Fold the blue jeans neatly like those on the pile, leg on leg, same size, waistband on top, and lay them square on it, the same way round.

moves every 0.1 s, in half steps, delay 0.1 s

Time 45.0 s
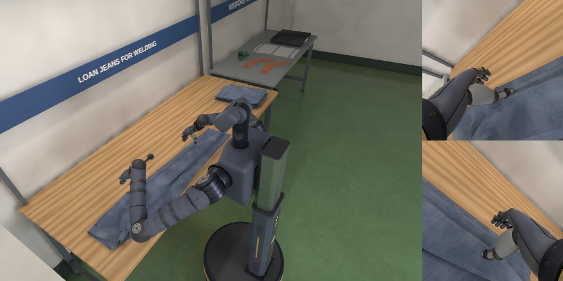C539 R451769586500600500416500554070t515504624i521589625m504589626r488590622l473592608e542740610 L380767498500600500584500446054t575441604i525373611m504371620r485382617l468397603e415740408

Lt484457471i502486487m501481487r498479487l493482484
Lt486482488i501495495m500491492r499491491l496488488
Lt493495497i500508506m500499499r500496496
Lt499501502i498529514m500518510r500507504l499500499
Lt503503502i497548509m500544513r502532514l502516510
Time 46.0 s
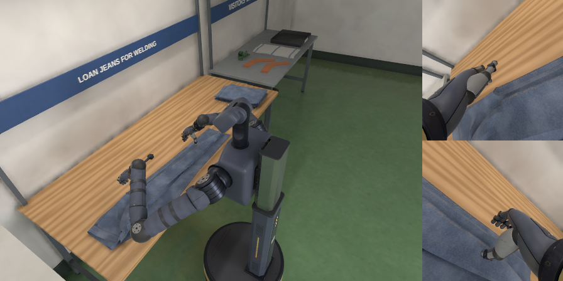C539 R451769586500600500416500554070t515504624i521589625m504589626r488590622l473592608e542740610 L380767498500600500584500446000t564404579i523419605m504415612r487419607l468430592e415740408

Li500501500
Rt517509501i501509499m500504500r500501500
Rt543531495i502527492m500516500r499510499l499503499 Lt501501500
Rt554556479i504539483m500544492r498526496l495512494
Rt536572461i504539477m501551483r496545483l491522486 Lt500500499
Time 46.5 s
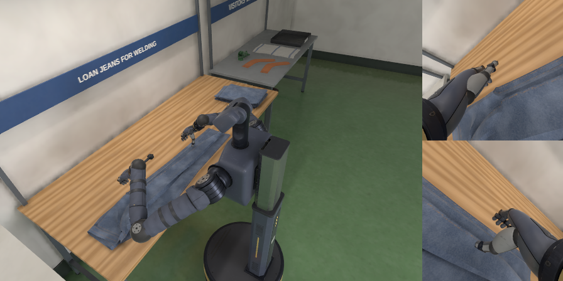C539 R451769586500600500416500554065t558532620i523616618m504610626r487602621l471596607e542740610 L380767498500600500584500446000t565405580i523420605m504416612r487421606l468431591e415740408

Rt496572454i503523484m501539481r496538482l490526480 Lt499500500
Rt487544469r498521487l492519484
Rt487519486i501506494m500508492r499510491
Rt494505496i500496502m500500499r499504495l498504495
Rt499500502i498473512m500482511r500493505l500500499
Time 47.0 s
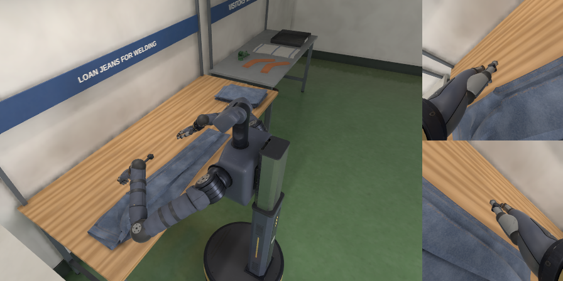C539 R451769586500600500416500554028t560602575i526640601m504650605r483642600l461620589e542740610 L380767498500600500584500446000t564404580i523420605m505416612r486421606l468431591e415740408

Rt503497503i497453509m500455514r502467514l502485508
Rt504495504i498453501m500447504r504448509l505464508
Ri499469493m500458494r503451497l506455499
Rt503497501m500479493r502473493l504470494
Rt502498501m500491496
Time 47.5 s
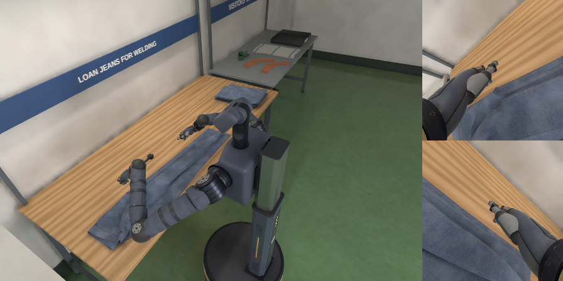C539 R451769586500600500416500554000t563597579i523581606m504587612r487582608l468573594e542740610 L380767498500600500584500446000t564404580i523420605m504416612r487421606l468431591e415740408

Rr500496498l501496497
hold
R498500502l500498498 L498500500 B499500500
R495500505 L494500503 B497500500
R493500505 L493500505 B495500500
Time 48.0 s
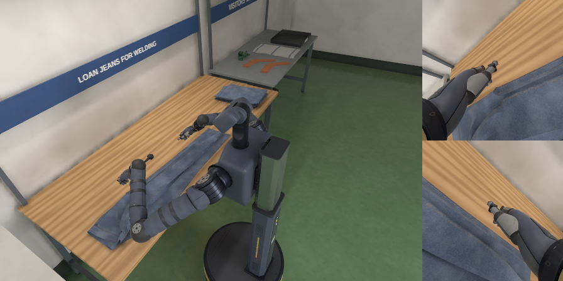C539 R451769586500600500416500554000t564596580i523580605m504584611r487578606l468569591e542740610 L380767498500600500584500446000t564404580i523420605m504416612r487421606l468431591e415740408

R491498505 L491498505 B494500500
R487498508 L487498508 B492500500
R483500510 L483500510 B490500500
R482500513 L482500513 B489500500
R480498513 L480498513 B488500500
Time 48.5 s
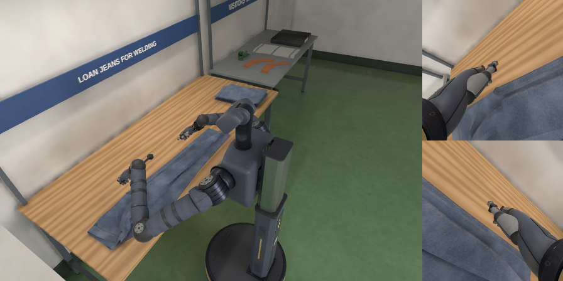C539 R451769586500600500416500554000t564596580i523580605m504584611r487578606l468569591e543740607 L380767498500600500584500446000t564404580i523420605m504416612r486421606l468431591e418740409

R478498513 L478498515 B486500500
R476500515 L476500515 B485500500
R476500515 L476500515 B485500500
R474500516 L474500518 B484500500
R472500518e482496498 L472500518 B483500500
